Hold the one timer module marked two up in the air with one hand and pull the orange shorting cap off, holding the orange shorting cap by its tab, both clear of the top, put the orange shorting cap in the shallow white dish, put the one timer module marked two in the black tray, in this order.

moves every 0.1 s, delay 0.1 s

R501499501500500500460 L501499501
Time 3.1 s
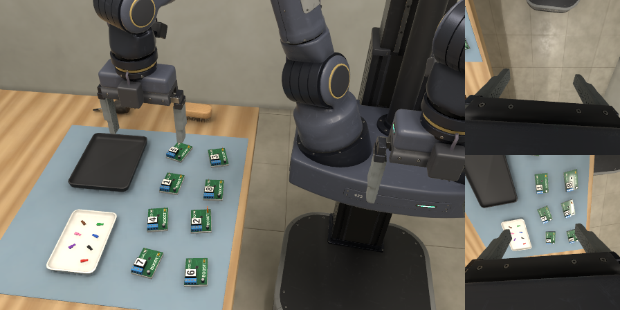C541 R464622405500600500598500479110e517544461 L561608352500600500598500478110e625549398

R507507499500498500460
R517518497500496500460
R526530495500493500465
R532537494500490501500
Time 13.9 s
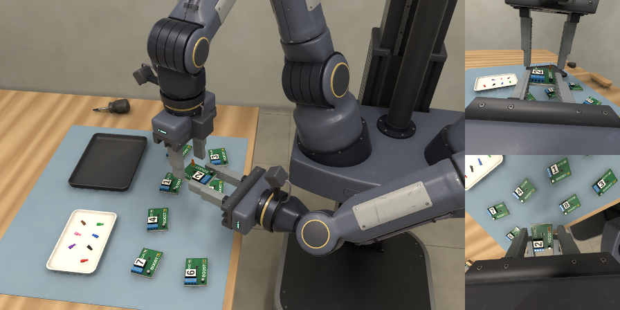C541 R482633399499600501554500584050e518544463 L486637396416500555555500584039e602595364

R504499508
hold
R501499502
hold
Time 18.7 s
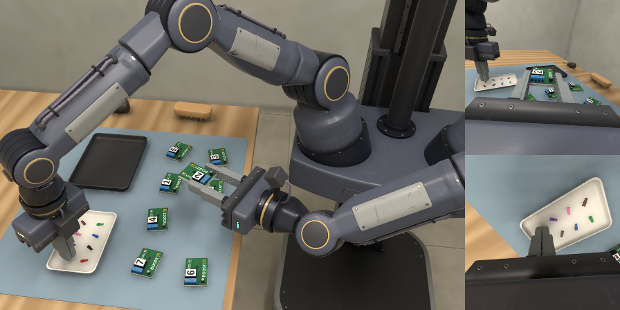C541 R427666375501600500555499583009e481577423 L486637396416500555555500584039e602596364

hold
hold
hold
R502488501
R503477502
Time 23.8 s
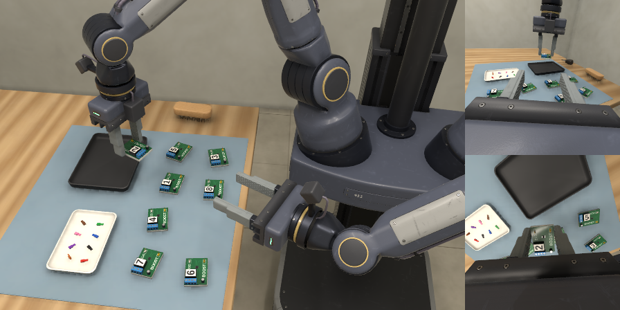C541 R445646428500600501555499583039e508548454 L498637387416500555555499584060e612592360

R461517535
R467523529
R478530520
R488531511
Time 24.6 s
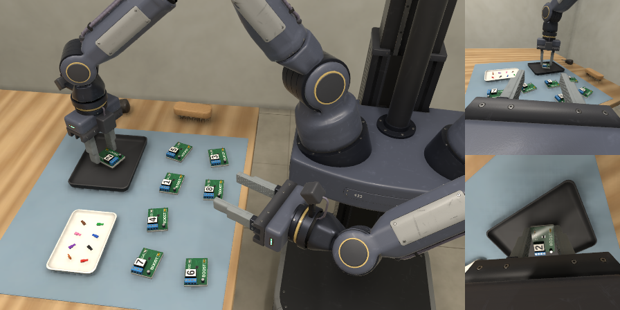C541 R430666441500600500555500583039e491558448 L498637387416500555555499584060e612592360

R501503500
hold
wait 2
R501498501500500500517
hold
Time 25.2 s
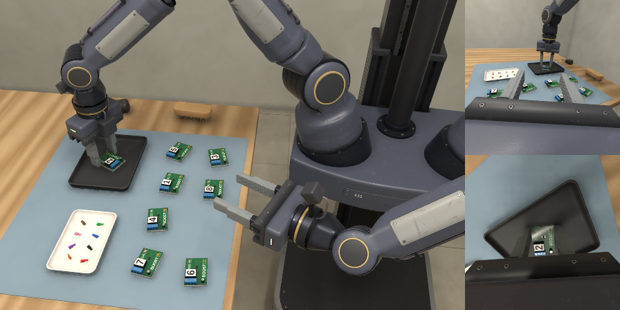C541 R430667441500600500555500583039e491559448 L498637387416500555555499584060e612592360

hold
hold
hold
hold
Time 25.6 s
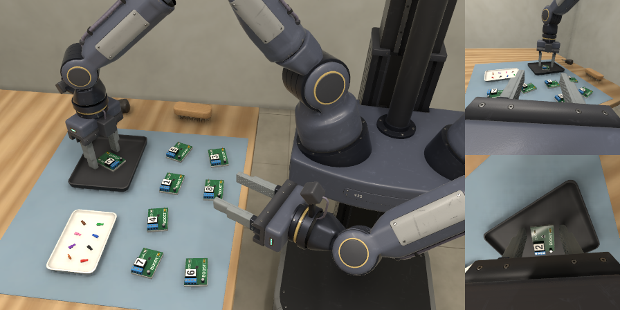C541 R430667441500600500555500583056e491559448 L498637387416500555555499584060e612592360

R501493500
R501480500
R501467501
R502458501 L502499501
R502459501
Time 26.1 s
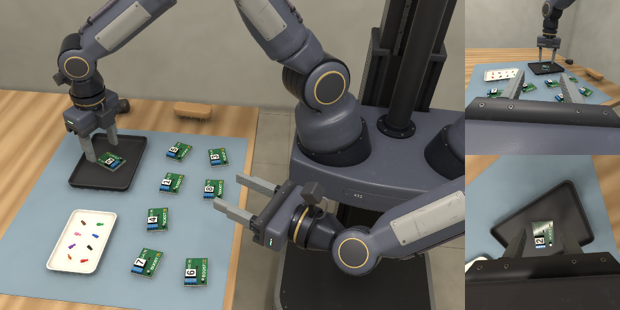C541 R430658441500600500555500583056e496554450 L498637387416500555555499584060e612592360

R501463501
R501474500
R501487500
hold
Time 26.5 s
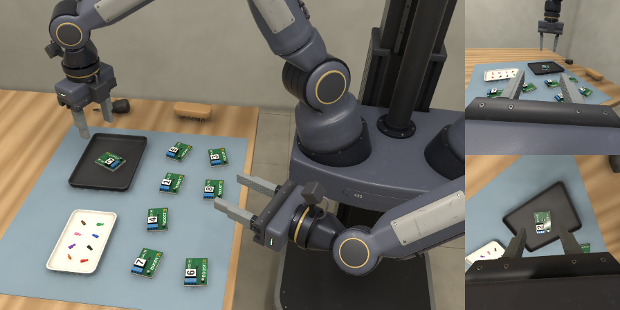C541 R430645441500600500555500583056e500552452 L498637388416500555555499584060e612592360

R501499501
hold
hold
hold
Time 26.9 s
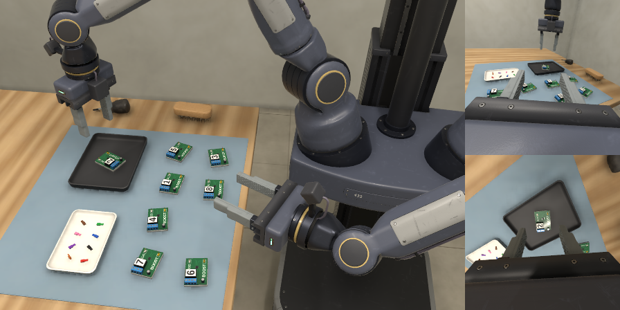C541 R430645441500600501555500583056e500552452 L498637388416500555555499584060e612592360

hold
hold
hold
hold
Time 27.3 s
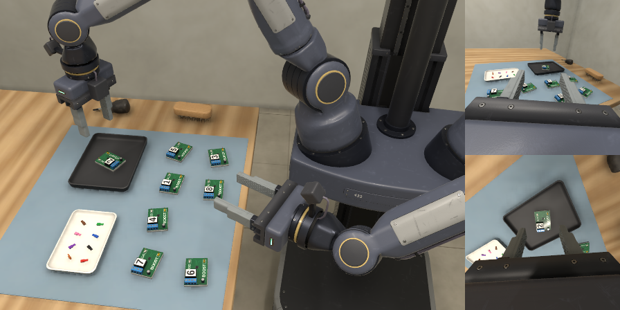C541 R430645441500600500555500583056e500552452 L498637388416500555555499584060e612592360

done
